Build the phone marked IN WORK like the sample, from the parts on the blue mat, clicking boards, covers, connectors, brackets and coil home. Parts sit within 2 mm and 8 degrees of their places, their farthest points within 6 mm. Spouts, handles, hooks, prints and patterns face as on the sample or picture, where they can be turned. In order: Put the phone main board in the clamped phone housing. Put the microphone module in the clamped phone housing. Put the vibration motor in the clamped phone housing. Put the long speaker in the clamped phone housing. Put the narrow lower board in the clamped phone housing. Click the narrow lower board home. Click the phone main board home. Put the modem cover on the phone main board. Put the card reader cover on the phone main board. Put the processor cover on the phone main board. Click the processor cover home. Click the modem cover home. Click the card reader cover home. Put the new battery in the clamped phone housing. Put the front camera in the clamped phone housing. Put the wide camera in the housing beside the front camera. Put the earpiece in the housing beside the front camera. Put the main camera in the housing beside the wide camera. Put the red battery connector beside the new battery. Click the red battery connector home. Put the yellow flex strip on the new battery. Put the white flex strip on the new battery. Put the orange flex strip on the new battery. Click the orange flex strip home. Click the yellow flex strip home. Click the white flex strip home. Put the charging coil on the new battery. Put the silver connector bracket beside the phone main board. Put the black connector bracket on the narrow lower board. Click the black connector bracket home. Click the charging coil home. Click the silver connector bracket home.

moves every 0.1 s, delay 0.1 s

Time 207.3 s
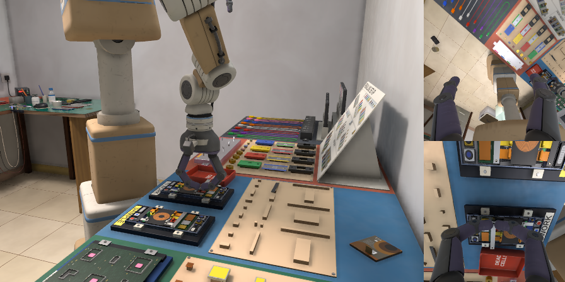C515 R493580437500600500405500530001t500490630i500508631e489476391 L506466573500600500543500410126t500575646i500426647e453390592

hold
R499499500
hold
R499500500
R499502500
R499503500
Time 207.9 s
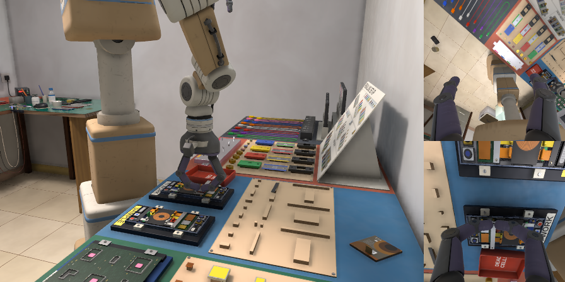C515 R493581437500600500405500530001t500490630i500508631e489477391 L506466573500600500543500410126t500575646i500426647e453390593

R499503500
R499502501
R499502501
hold
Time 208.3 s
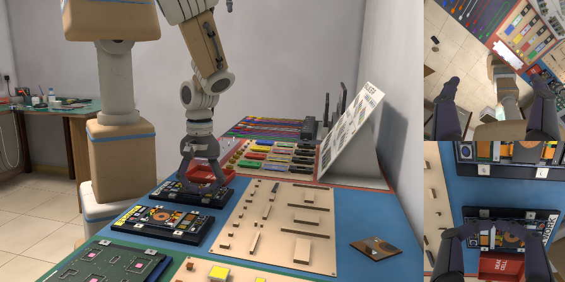C515 R493583437500600500405500530001t500490630i500508631e488478391 L506466573500600500543500410126t500575646i500426647e453390593

hold
hold
Rt500502499i500497499
Rt500501500i500499500
Rt500498500i500502500
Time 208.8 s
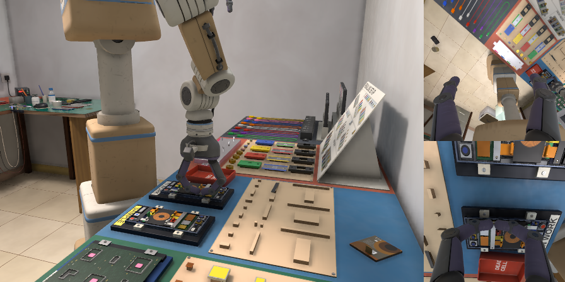C515 R493583437500600500405500530001t500490630i500508631e488478391 L506466573500600500543500410126t500575646i500426647e453390593

Rt500495500i500505500
Rt500493500i500508499
Ri500506500
Rt500499500
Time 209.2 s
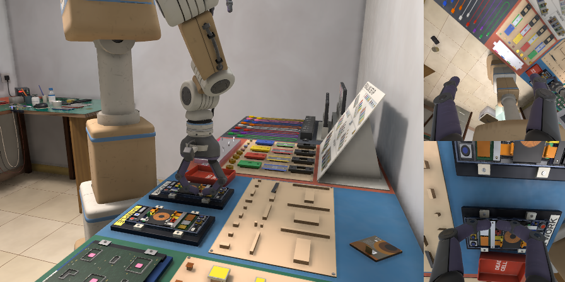C515 R493583437500600500405500530012t500484630i500513630e488478391 L506466573500600500543500410126t500575646i500426647e453390593

hold
R499495500
R500488500
R509484502
